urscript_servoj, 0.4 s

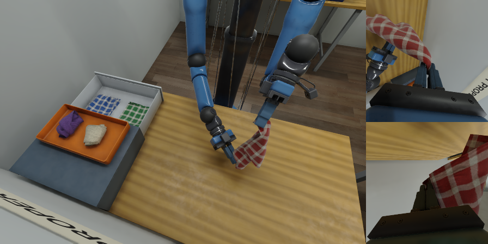R joints -28 10 78 57 -24 -60, 592 141 160, 64 73 -25, -75 66 0, 6. L joints -3 21 136 9 -110 -84, 561 159 419, 72 -18 -67, 68 1 73, 10. Torso joints 748. Base. Camera 909 60 885, -49 -22 -84, -35 94 -4
servoj([-0.4874, 0.1779, 1.3644, 0.9948, -0.4171, -1.0468]) # right
rq_move(239) # right
servoj([-0.0535, 0.3745, 2.3812, 0.1492, -1.9250, -1.4685]) # left
rq_move(227) # left
set_torso([0.748])
set_base([0.000, 0.000, 0.0000])

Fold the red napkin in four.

servoj([-0.4720, 0.1240, 1.4960, 0.7752, -0.4677, -0.8101]) # right
rq_move(242) # right
servoj([-0.0420, 0.3596, 2.3910, 0.1691, -1.9153, -1.3854]) # left
rq_move(234) # left
set_base([0.000, 0.000, -0.0002])
